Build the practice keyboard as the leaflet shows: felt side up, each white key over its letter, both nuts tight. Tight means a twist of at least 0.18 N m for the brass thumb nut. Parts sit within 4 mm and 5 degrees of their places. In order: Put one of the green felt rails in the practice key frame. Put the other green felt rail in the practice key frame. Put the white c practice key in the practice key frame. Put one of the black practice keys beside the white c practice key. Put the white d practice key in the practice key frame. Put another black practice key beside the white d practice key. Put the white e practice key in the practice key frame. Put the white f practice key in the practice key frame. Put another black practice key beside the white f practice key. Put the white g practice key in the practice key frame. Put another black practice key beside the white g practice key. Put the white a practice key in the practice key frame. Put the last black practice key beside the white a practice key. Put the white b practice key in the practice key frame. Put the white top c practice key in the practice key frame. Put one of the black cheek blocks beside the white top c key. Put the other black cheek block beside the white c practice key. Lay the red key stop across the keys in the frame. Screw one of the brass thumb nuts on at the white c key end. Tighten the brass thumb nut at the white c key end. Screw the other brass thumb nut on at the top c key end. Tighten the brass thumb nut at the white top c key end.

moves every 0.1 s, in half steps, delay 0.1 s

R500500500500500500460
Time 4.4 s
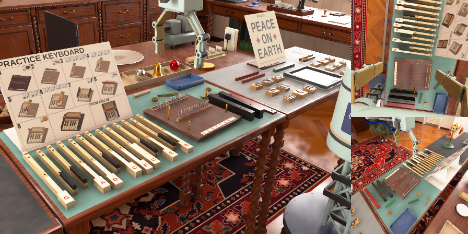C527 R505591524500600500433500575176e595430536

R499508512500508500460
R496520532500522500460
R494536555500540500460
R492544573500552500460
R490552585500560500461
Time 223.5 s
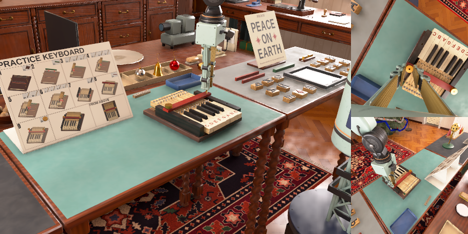C527 R535629575500600500460500408025e591440568

R500508500
R500510500
R500510500
R500512500
R500510500
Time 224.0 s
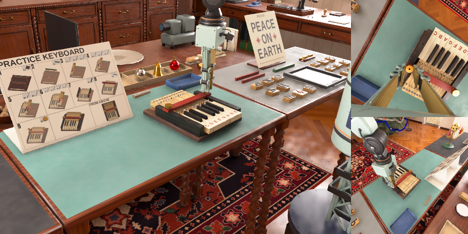C527 R535631575500600500460500408025e589442569

R500508500
hold
hold
R500502500500534500500
R500502500500566500500
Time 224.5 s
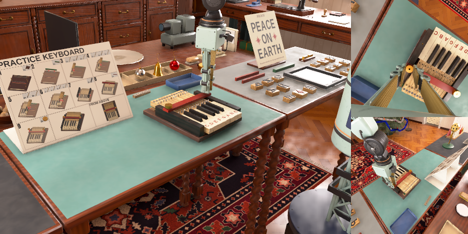C527 R535632575500600500459500409025e588442569

R498502500500582500500
R498502500500584500500
R498502500500584500500
R498502500500584502500
R498502500500584500500
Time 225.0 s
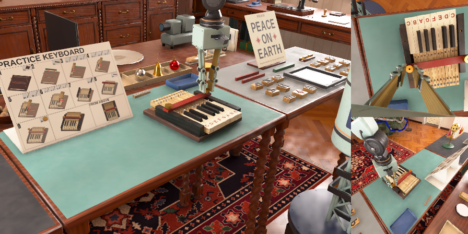C527 R535632575500600500408500460025e588443569

R498502500500582500500
R498502500500582500500
R498502500500584502500
R498502500500584500500
R498502500500582502500
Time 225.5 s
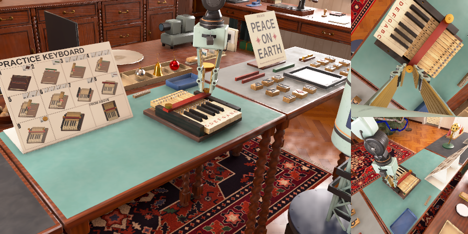C527 R535632575500600500406500533025e588443569

R498502500500582502500
R498502500500584500500
R498502500500584500500
R498502500500582500500
R498502500500582502500
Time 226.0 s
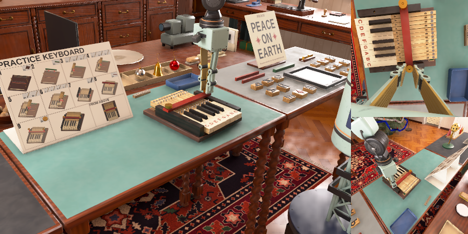C527 R535633575500600500454500589025e588443569

R498502500500582500500
R498502500500582502500
R498502502500584500500
R498502502500584500500
R498502502500582500500
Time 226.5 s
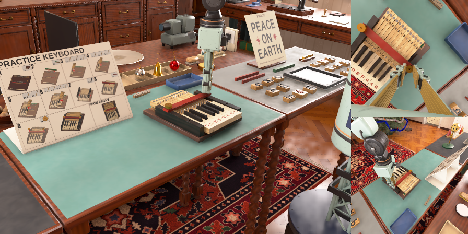C527 R535633575501600500526500596025e588443569

R498502500500582502500
R498502500500582502500
R498502502500582502500
R498502502500582500500
R498502502500584500500
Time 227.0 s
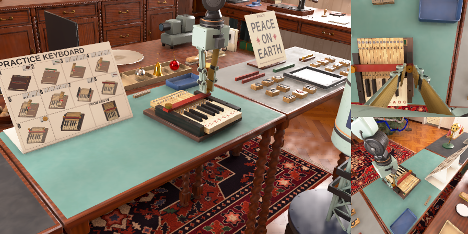C527 R535633575500600500585500553025e588443569

R500502500500584500500
R500502500502582502500
R500500500500582500500
R500500500498582500500
R500500502500582500500
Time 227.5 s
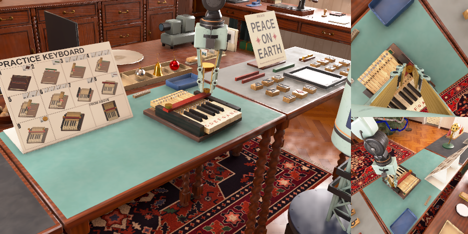C527 R535633575500600500598500481025e588443569

R500500500502582500500
R500500500502582500500
R500500500498584502500
R500500500498582502500
R500500500500582500500
